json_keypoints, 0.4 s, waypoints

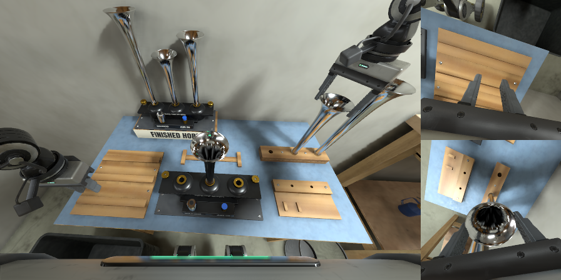R 440 -349 273, 0 0 -100, 84 54 0, 81. L 263 365 98, 0 0 -100, -2 100 0, 36. Base. Head 0 52. Camera 116 0 517, 62 0 -78, 0 -100 0
{"right": {"points": [440.1, -349.0, 393.5, 397.6, -376.7, 273.6, 482.3, -322.0, 273.4]}, "left": {"points": [262.8, 364.9, 218.2, 262.6, 392.5, 98.1, 263.7, 336.7, 98.3]}, "base": [0.0, 0.0, 0.000], "head": [0.000, 0.900]}

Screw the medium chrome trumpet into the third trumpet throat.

{"right": {"points": [439.8, -348.6, 413.5, 400.8, -374.5, 293.6, 479.2, -324.2, 293.4]}, "left": {"points": [262.7, 365.7, 217.4, 262.6, 392.8, 97.4, 263.7, 337.9, 97.5]}}
